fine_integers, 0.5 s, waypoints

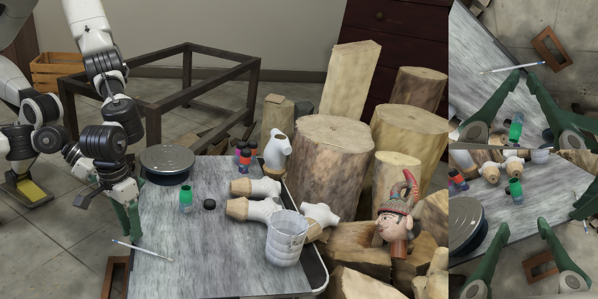R 653 118 54, 74 43 -52, 50 -86 0, 60. L 759 21 33, 15 12 -98, -98 12 -13, 15. Camera 1297 -396 646, -50 72 -49, 79 60 8
65315,11777,5424,-24457,-6599,-13778,5994,75913,2088,3307,-19706,21981,-138,1530

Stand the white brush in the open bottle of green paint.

65310,11742,5426,-24456,-6598,-13777,5994,74859,314,3142,-8731,25650,214,1529
